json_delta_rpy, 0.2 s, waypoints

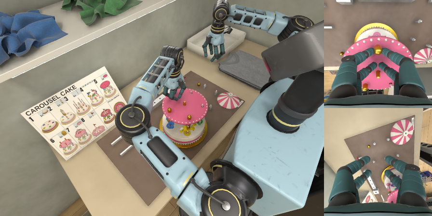R 426 -391 1118, 0 0 -100, -93 36 0, 31, tips 18 -24 131, 19 24 131, -19 24 131, -19 -24 131. L 436 -91 1068, -4 -4 -100, -10 -99 4, 13, tips 19 15 131, 19 -15 131, -19 -9 129, -19 9 129. Base. Camera 108 334 1664, 43 -44 -79, -76 -65 -6

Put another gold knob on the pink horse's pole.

{"right": {"position": {"x": 0.0, "y": 0.3, "z": 0.1}, "rotation": {"roll": 0.2, "pitch": -0.6, "yaw": 0.2}, "grip": 0.29, "thumb": {"thumb_x": 0.0, "thumb_y": -0.3, "thumb_z": 0.4}, "index": {"index_x": 0.0, "index_y": 0.4, "index_z": 0.1}, "middle": {"middle_x": 0.0, "middle_y": 0.4, "middle_z": 0.1}, "ring": {"ring_x": 0.0, "ring_y": 0.3, "ring_z": 0.1}}, "left": {"position": {"x": 0.0, "y": 0.0, "z": 6.0}, "rotation": {"roll": 0.4, "pitch": -0.6, "yaw": 0.0}, "grip": 0.14, "thumb": {"thumb_x": 0.0, "thumb_y": 2.1, "thumb_z": 0.0}, "index": {"index_x": 0.0, "index_y": -2.2, "index_z": 0.0}, "middle": {"middle_x": 0.0, "middle_y": -2.0, "middle_z": 0.0}, "ring": {"ring_x": 0.0, "ring_y": 2.0, "ring_z": 0.0}}, "base": {"forward": 0.0, "left": 0.5, "turn_left": 0.0}}
